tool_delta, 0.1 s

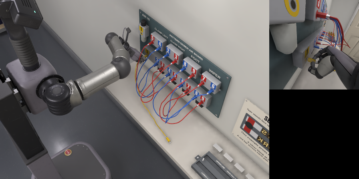R 11 1128 1132, 56 76 32, 56 -6 -83, 0, tips 13 30 89, 15 47 93, 6 37 54, -8 34 49. Base. Camera 1269, -3 77 63, 100 4 0

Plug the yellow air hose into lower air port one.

R508498503499498518500t505523484i506476479m500501499r500501499 B500500500
